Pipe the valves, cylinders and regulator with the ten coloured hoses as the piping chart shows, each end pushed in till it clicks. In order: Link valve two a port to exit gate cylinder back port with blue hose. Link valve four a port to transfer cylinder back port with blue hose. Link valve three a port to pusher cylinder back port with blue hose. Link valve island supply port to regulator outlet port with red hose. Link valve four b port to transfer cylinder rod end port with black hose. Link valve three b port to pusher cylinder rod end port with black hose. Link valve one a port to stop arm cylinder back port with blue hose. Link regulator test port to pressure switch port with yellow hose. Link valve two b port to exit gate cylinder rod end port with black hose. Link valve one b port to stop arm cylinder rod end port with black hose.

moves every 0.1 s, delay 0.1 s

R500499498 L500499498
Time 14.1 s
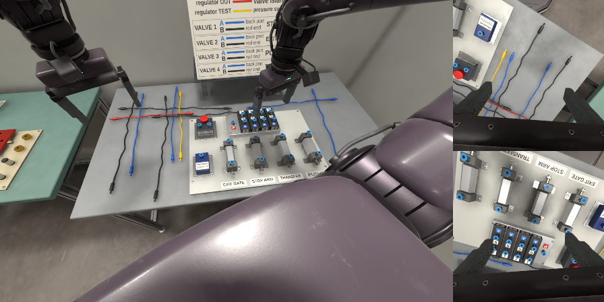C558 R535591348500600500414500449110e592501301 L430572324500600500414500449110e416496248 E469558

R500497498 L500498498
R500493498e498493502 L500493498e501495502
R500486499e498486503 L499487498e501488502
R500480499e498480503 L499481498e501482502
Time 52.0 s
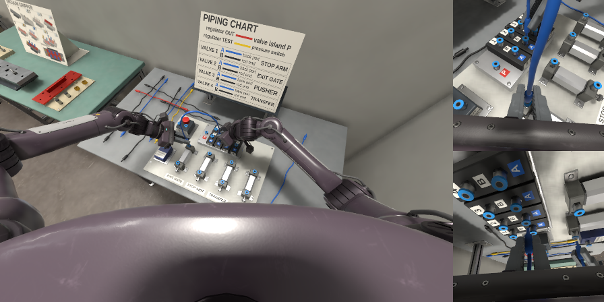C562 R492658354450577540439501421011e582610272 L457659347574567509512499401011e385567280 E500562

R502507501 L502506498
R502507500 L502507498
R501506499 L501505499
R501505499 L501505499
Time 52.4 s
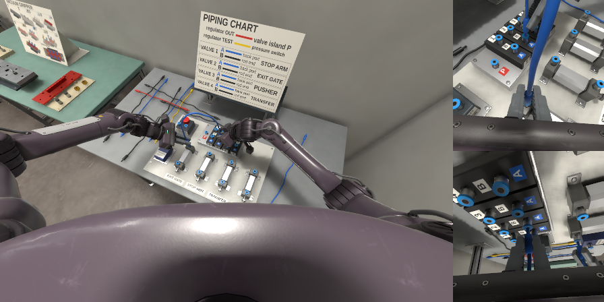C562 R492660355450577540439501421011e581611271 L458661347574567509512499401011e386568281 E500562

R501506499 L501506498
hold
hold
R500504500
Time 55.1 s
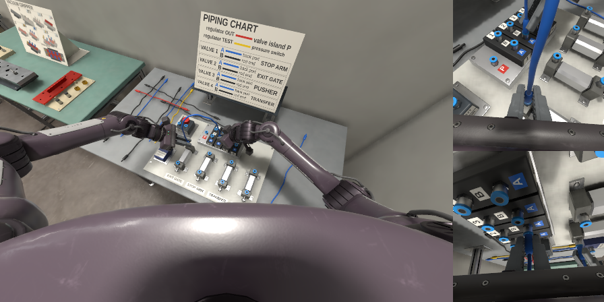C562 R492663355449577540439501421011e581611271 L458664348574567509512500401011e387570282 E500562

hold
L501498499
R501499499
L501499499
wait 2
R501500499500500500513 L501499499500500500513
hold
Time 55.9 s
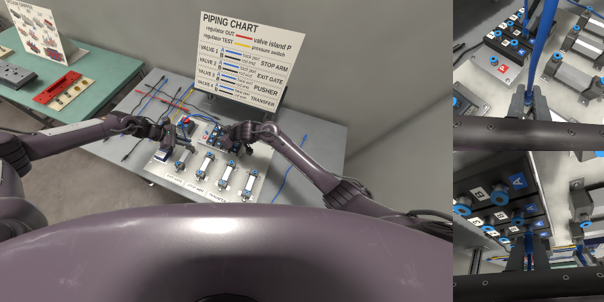C562 R492663355450577540439501421011e581611271 L458664347574567509512500401011e387570281 E500562

hold
hold
hold
hold
hold
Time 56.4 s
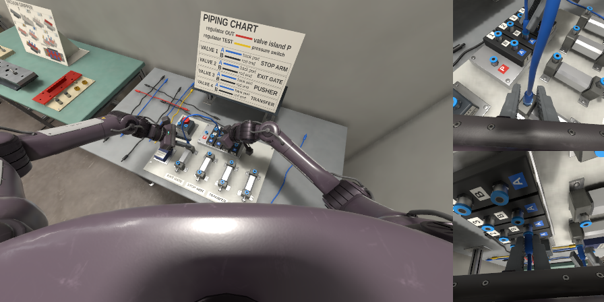C562 R492663355450577540439501421011e581611271 L458664347574567509512500401024e387570281 E500562

L501499498
hold
hold
R505493495 L496495498
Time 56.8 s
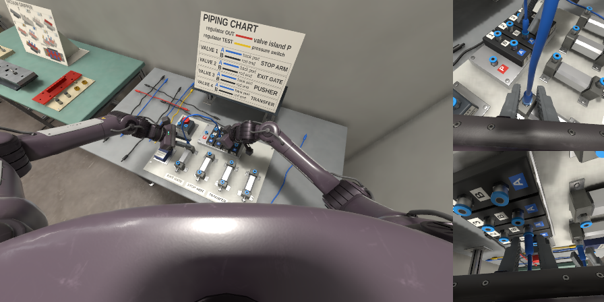C562 R492664355450577540439501421024e581611271 L458664347574567509512500401024e387570281 E500562

R511484490 L486486497
R520475486 L475476496
R529468482501498497500 L467468495
R536472485501495493503 L462464494
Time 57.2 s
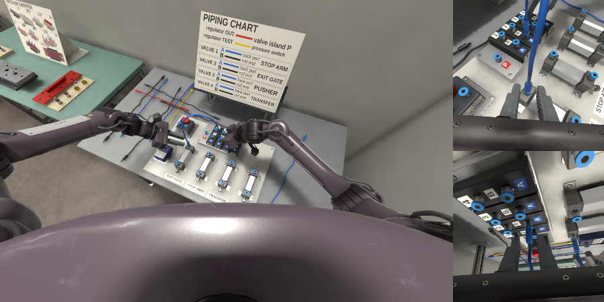C562 R498656351450577540439501421024e586610268 L450657346574567509512500401024e384566278 E500562

R538486492502491489500 L460463494
R538497499502489486504 L460463495
R535504503502489484500 L462462495
R533507504502489484505 L477463491500500500503
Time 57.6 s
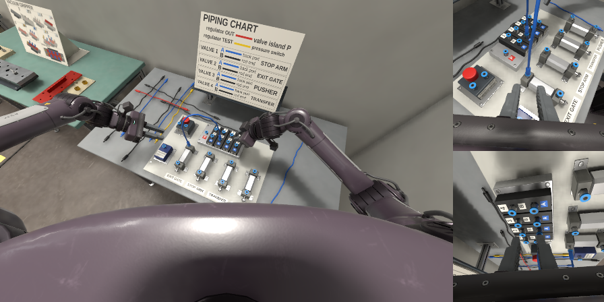C562 R514650349459584537452514414028e595605269 L432641344574567509512500401024e377557269 E500562

R532508504502489485500 L504465485500499500500
R532507504502489485500 L529471481500498500500
R534507504502489485500 L544480481500498501500
R533507504502489485500 L551487482499498501500
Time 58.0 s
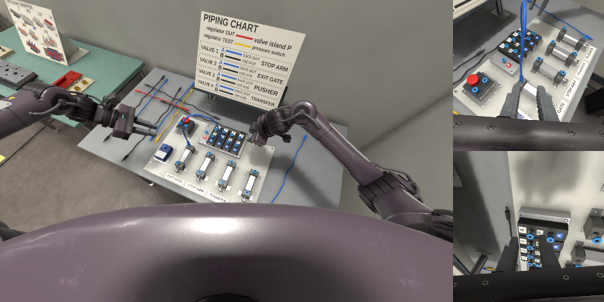C562 R528654351474590534472526408029e599600273 L436627338573567511515500401027e373552259 E500562

R532508505502489484503 L553489483499497500500e500497500
R531507506503489485500 L552491483500497500500
R532507505503489485500 L551493482501497500500
R532506504502489485500 L552496481500497500503
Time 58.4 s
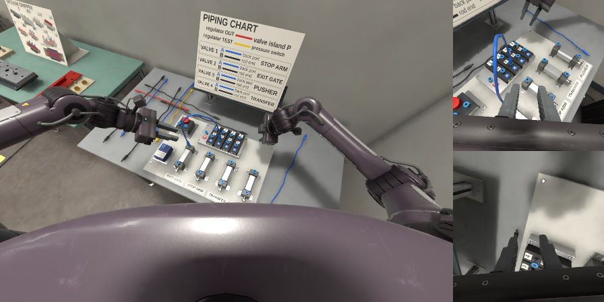C562 R542657353489593534495534406032e602595276 L458623331572568514519500402027e372551258 E500562

R532506505502489485500 L553498481500497500500
R532506505503489485500 L553500482
R531506505503489485503 L552503482500498500500
R531506506503489485500 L552505482500497500504e517509534
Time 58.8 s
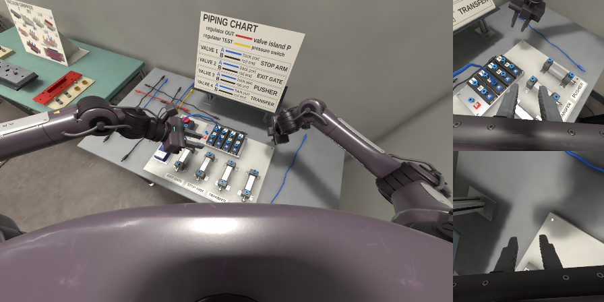C562 R553660356503593536516536408032e605592276 L478623325572568516522500402030e374553265 E500562

R531506506502489485500 L551505482500497500500e522510537
R531505505502489484505 L551505482501497500500e526512538
R531504505503489485500 L551505482501497500500e531516538
R531505505503489485500 L551506481500497501503e536517539
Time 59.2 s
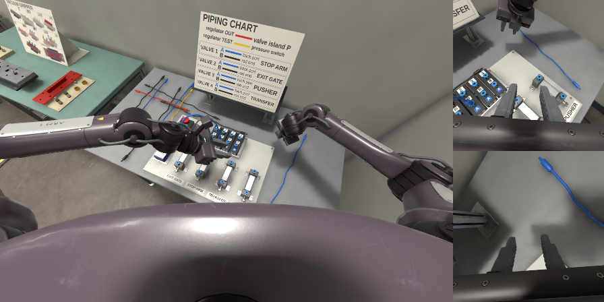C562 R569663359519589542542531415037e609588275 L504626316570568520527500404034e383558280 E500562

R531505506503489485500 L551505482500497500500
R530504506503489485500 L551505482500497500500
R529504506503489485500 L551505482500497500500
R529504506503489485503 L551506481500498500504
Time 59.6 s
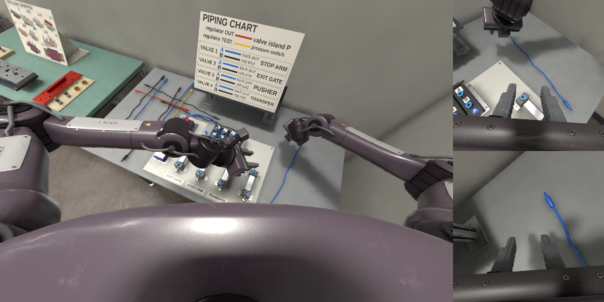C562 R580665362529582549560524423037e613583273 L524628310569569522531500405037e400566296 E500562

R530504506503489485500 L550506482500498501500
R529504506503489485504 L550505482501497501500
R528504506503489485500 L549505482501497500500
R524503505502490487500 L542504484500498500503
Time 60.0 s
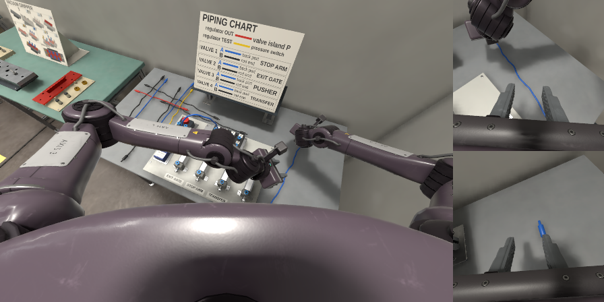C562 R593668365538572558576511436041e616578273 L547631303567570525534500406041e425574306 E500562

R517501503502493490500 L531502488500498500500
R509500502501496494500 L518501492
R502500500501498497500
hold
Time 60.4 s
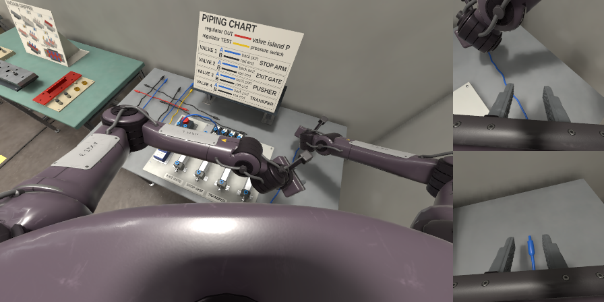C562 R602669368542565564583501445041e616576273 L561633298567570527537500407044e441579306 E500562

R498498499500500500500
hold
R500499499
hold
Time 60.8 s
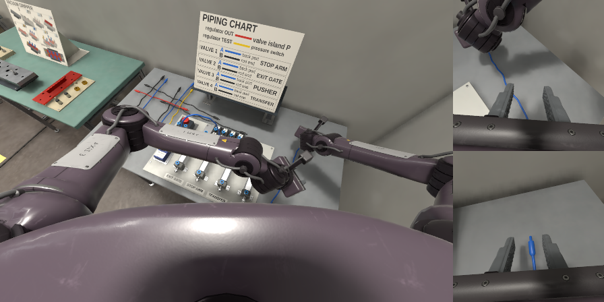C562 R602669367542564564584500445041e616576273 L561633298567569527537500407044e441579306 E500562

hold
R497499498 L497500499
hold
hold
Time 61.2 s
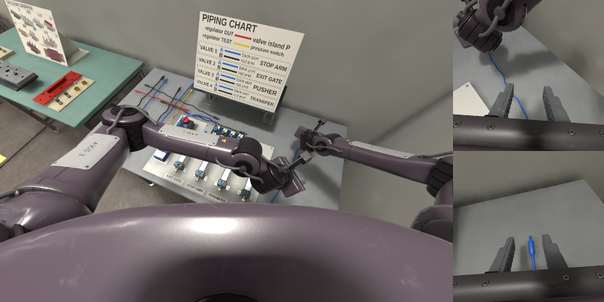C562 R601669367542564564584500445041e616576273 L561633298567570527537500407044e441579306 E500562

hold
R503509502500498500488
R505520505500497500479
R505524505500497499500
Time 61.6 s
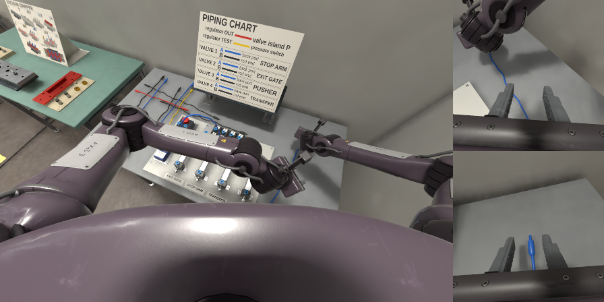C562 R603672368541564565584500446041e616576274 L561633298567569527537500407044e441579306 E500562

R504522503500498499500
R502518501
R500513499500499500500
R499508499
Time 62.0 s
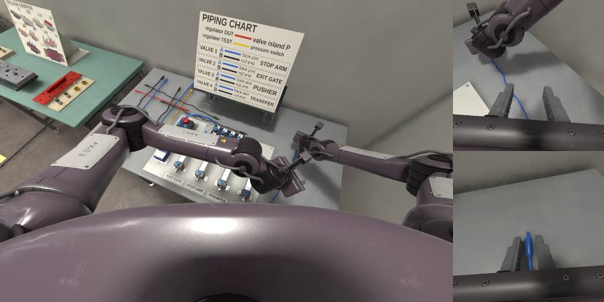C562 R604682370540564566586500449020e611581277 L561633298567570527537500407044e441579306 E500562

R499505499
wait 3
R499500499500500500480
hold
hold
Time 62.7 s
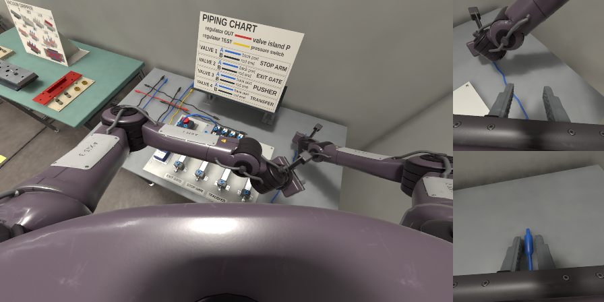C562 R604684370539564566586500449020e610583278 L561633298567569527537500407044e441579306 E500562

hold
hold
hold
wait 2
R498491496499502504500
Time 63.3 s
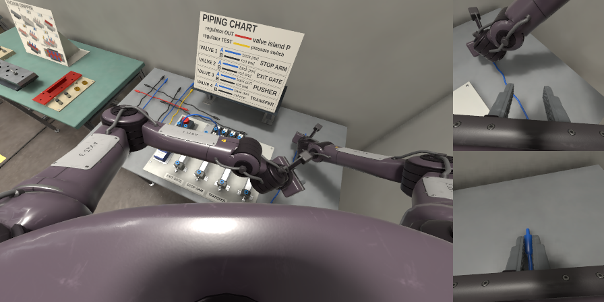C562 R604684370539564566586500449011e610583278 L561633298567569527537500407044e441579307 E500562

R496480492498504508500e513486493
R495469490498506512500
R493463488498508515500
R494461488498509516500
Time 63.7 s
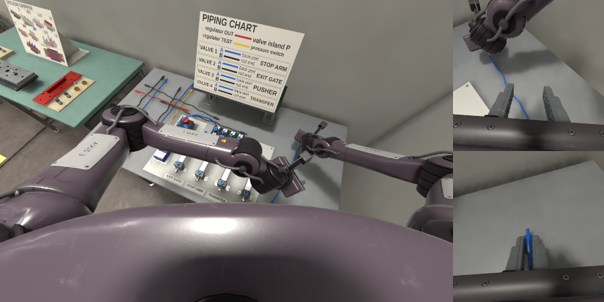C562 R603679368536568563584506445011e615577273 L561633298567570527537500407044e441579306 E500562

R495463488497509517500
R495465489497508517500
R496466489497508516500
R496466489497509516500
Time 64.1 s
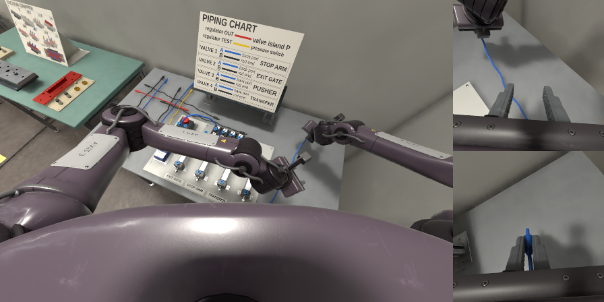C562 R601663363526578557572523435011e623569266 L561633298567569527537500407044e441579306 E500562

R495465489497509517500
R495465488497508517500
R495465488497508517500
R495465489497509517500
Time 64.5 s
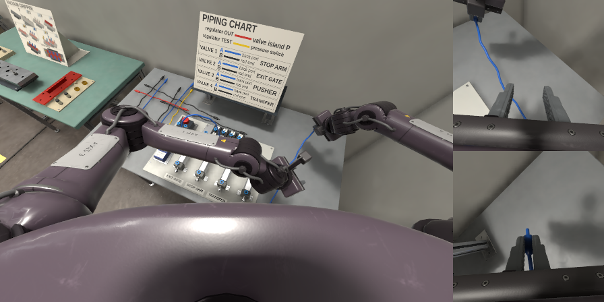C562 R599647358511586550554538424011e627562259 L561633298567569527537500407044e441579306 E500562

R495465489497509517500
R495465489497508517500
R495464489497508517500
R495464489497508517500
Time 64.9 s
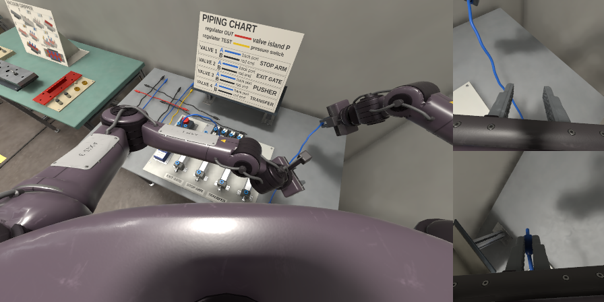C562 R597634354497588547535545418011e629555253 L561633298567569527537500407044e441579306 E500562

R495464489497508517500
R495464489497508516500
R495464489497508516500
R495464489498508517500
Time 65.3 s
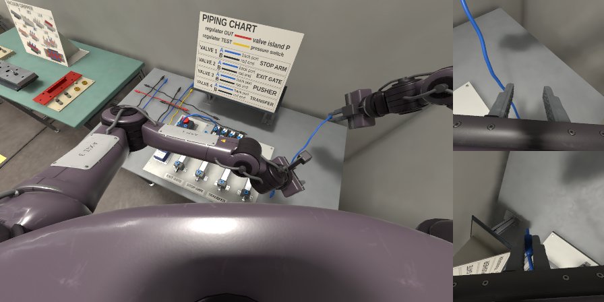C562 R595617349478587544510547412011e630550247 L561633298567569527537500407044e441579306 E500562

R495464490498508517500
R495464490497508517500
R495464489497508516500
R495464489497508516500e500496487
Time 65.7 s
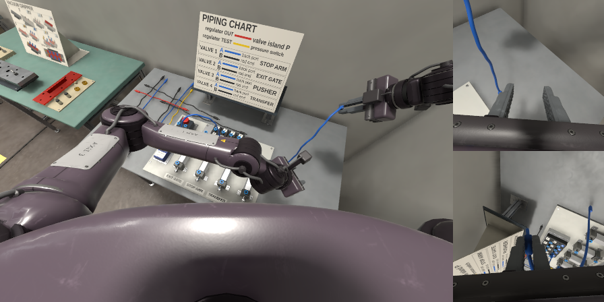C562 R594601345462581544487543411011e631545239 L561633298567569527537500407044e441579307 E500562

R495466490498508516500
R495473492498506513500
R496481494499504508500
R498490497499502504500
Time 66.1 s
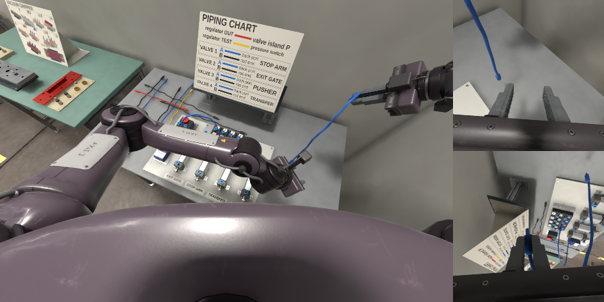C562 R592587341450573546468534412011e630542233 L561633298567569527537500407044e441579307 E500562

hold
hold
hold
hold
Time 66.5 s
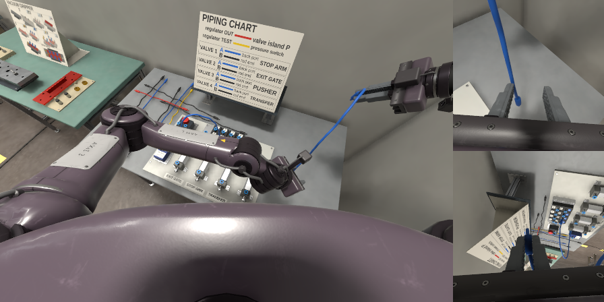C562 R592585341448572547466532412011e630542232 L561633298567570527537500407044e441579307 E500562

hold
R498498498
R498498498
hold
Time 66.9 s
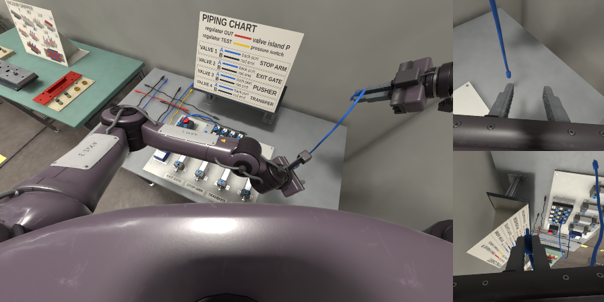C562 R592585340449572547466532412011e630542232 L561633298567570527537500407044e441579307 E500562

hold
hold
hold
hold
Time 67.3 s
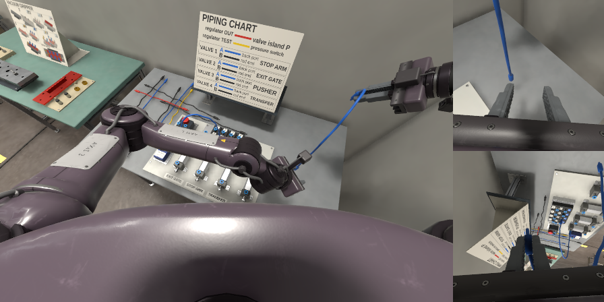C562 R592585340449572547466532412011e630542232 L561633298567570527537500407044e441579307 E500562

hold
hold
hold
hold
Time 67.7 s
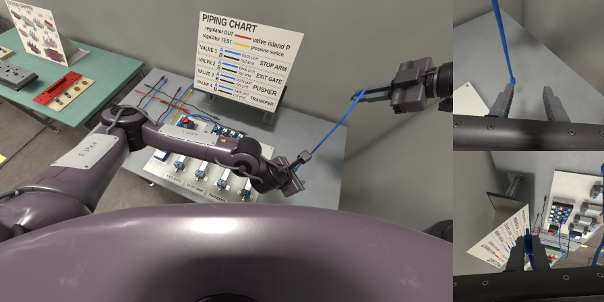C562 R592585340449572547466532412011e630542232 L561633298567570527537500407044e441579307 E500562

hold
hold
hold
hold
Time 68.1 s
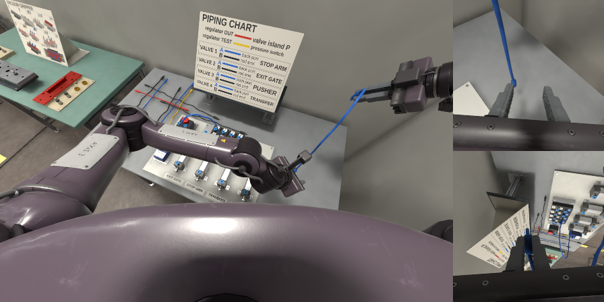C562 R592585340449572547466533412011e630542232 L561633298567569527537500407044e441579307 E500562

hold
hold
hold
hold
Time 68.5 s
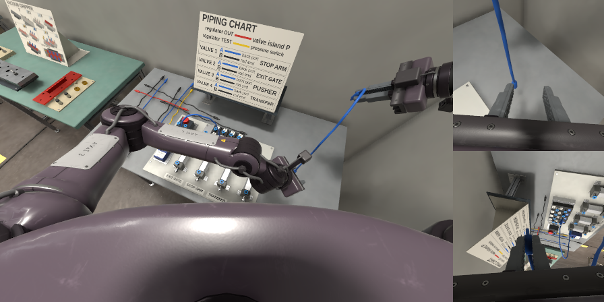C562 R592585340449572547466533412011e630542232 L561633298567570527537500407044e441579307 E500562

hold
hold
hold
hold
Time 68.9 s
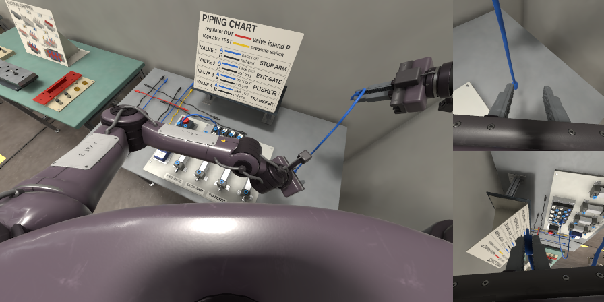C562 R592585340449572547466533412011e630542232 L561633298567570527537500407044e441579307 E500562

hold
hold
hold
hold
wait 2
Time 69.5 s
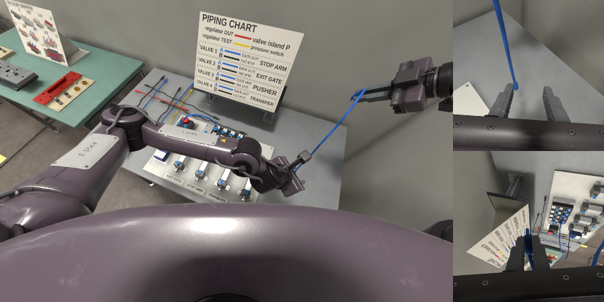C562 R592585340449572547466533412011e630542232 L561633298567570527537500407044e441579307 E500562

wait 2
L499511503499500500500
L499524508499500501500
L499536512498500502500
L499542514498500503500
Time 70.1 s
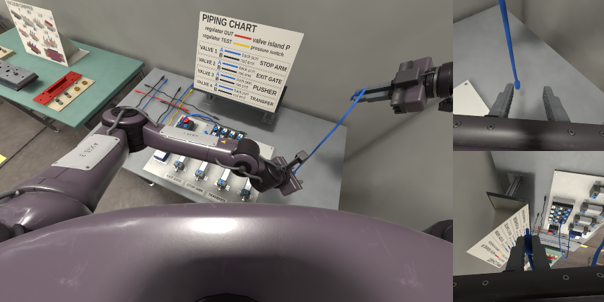C562 R592585340449572547466533412011e630542232 L561636299566570526537500407044e440580306 E500562

L499537512498500502500
L499525508499500501500
L498512503
hold
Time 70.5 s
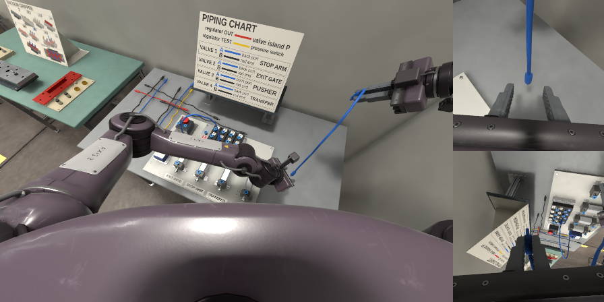C562 R592585340449572547466532412011e630542231 L561654305564573524537498407044e442583304 E500562

hold
hold
L499499500
hold
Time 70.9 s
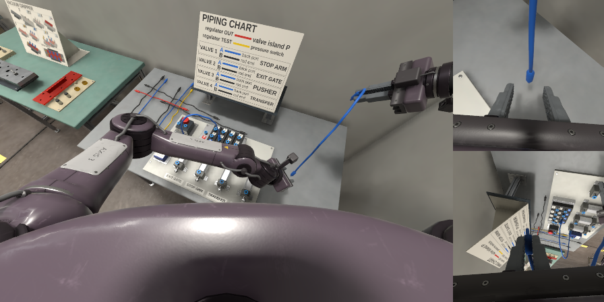C562 R592585340449572547466533412011e630542232 L561654306564573524537498407044e442583304 E500562

hold
hold
R498499498
hold
hold
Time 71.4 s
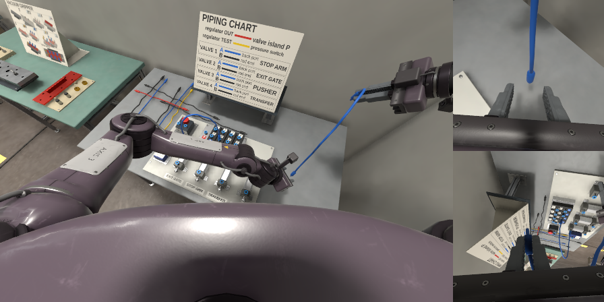C562 R592585340449572547466532412011e630542232 L561654306564573524537498407044e442583304 E500562

L508500501500500500493
L516501504500500500488
L517502505
L514501504
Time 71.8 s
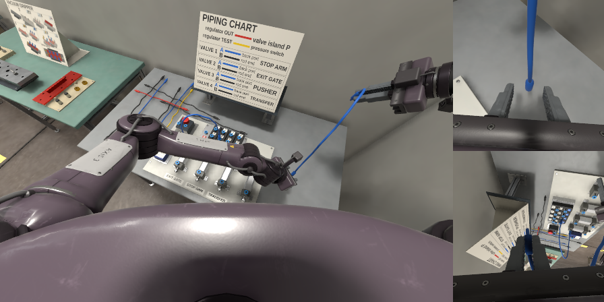C562 R592585340449572547466533412011e630542232 L565655307564573524537498407044e446584304 E500562

L508500502
hold
hold
L498499499500500500468
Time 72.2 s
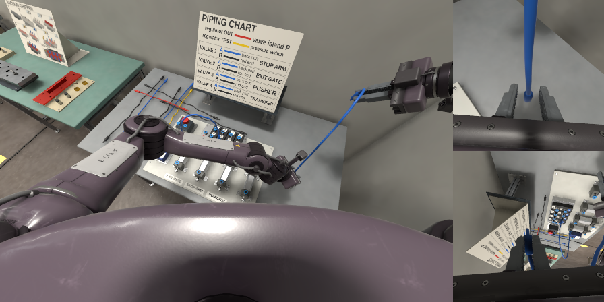C562 R592585340449572547466532412011e630542231 L568655308564573524537498407032e450584304 E500562

hold
hold
hold
hold
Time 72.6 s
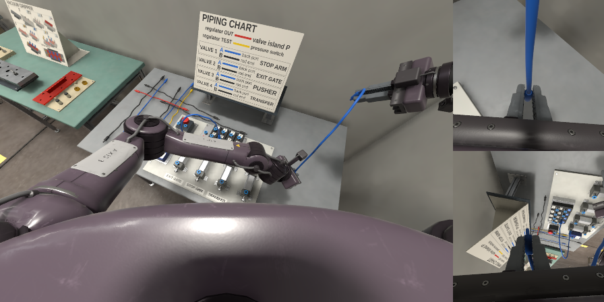C562 R592585340449572547466532412011e630542232 L568655308563573524537498407011e450584304 E500562

hold
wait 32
R489506499499499501500 L490497501500496500500
R477515500497498501500 L481496504500493500500
R465523502496497501500 L473495507501491499500
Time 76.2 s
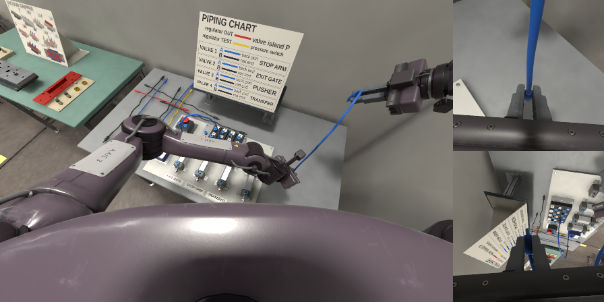C562 R589587340447572545466531411011e630542232 L566655309562574526540498409011e448584304 E500562

R457528502494496501500 L469493510501489499500
R455530502494496501500 L465493511501488499500
R455531502494496501500 L463492511501487500500
R456530502494496502500 L462492510501486500500
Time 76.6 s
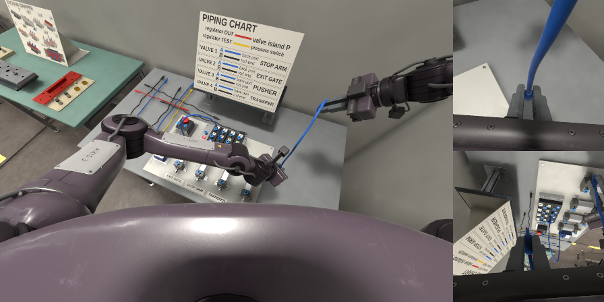C562 R571600342444575536471523407011e631546242 L552652313558573537555499417011e438584304 E500562

R457530502494496502500 L462492510501486500500
R457530502494496501500 L462493511501487499500
R455530502494496501500 L461492511501487499500
R455530502494496501500e485520538 L461492511501486500500
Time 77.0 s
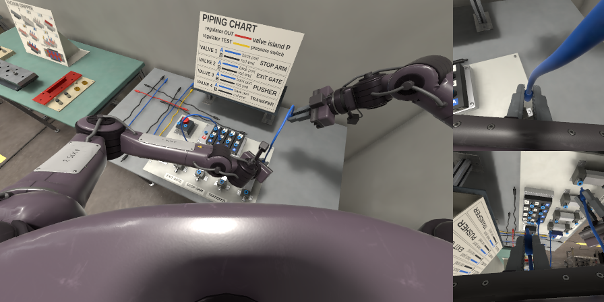C562 R552614343440576524477513404011e628555257 L536649318550572549571499430011e425582302 E500562

R456530502494496501500 L461493511501486500500
R457530502494496501500 L461494510501486500500
R457532501494496501500 L462495510501487500500
R459532503496497501500 L463499509501487499500
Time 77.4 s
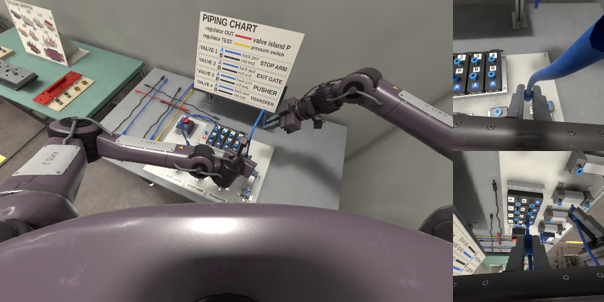C562 R533628344437577513483502401011e621565272 L519646323538571559584500446011e414580299 E500562

R461534503498498501500 L465504509501488499500
R463537503 L474511506501491500500
R466537503500500500500 L485516503501495500500
R474533502 L494519501
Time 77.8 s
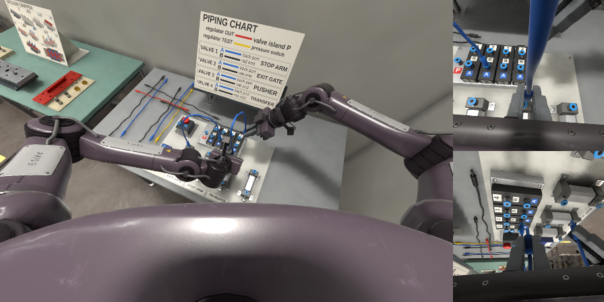C562 R517644346436577508486499401011e611575283 L506649327529570565591499460011e407577296 E500562

R483529501 L498519500500499500500
R492523501 L500517498
R498518499e493504504 L501514497
R500510498 L500508498
